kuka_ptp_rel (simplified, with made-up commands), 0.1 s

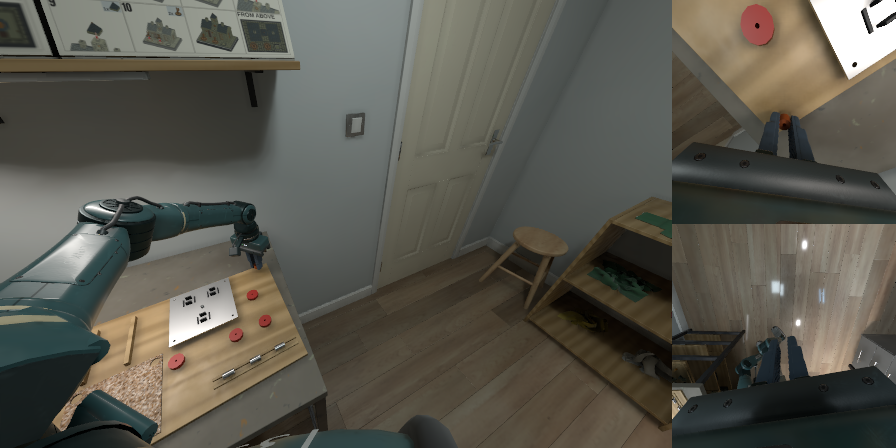R joints 106 102 -90 120 -86 106 -132, 286 -467 283, 0 -1 -100, -50 -86 1, 12. L joints 80 48 -112 52 104 -64 1, 534 464 38, -1 0 -100, 0 100 0, 14. Torso joints 447. Base. Camera 113 29 591, 77 27 -58, 33 -94 0

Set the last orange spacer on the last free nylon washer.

R: PTP_REL {A1 0.00, A2 -0.04, A3 0.01, A4 0.03, A5 0.01, A6 0.01, A7 0.07}
L: PTP_REL {A1 2.03, A2 3.50, A3 -1.18, A4 4.00, A5 -0.66, A6 -0.11, A7 -1.11}
L: GRIP(8.8)
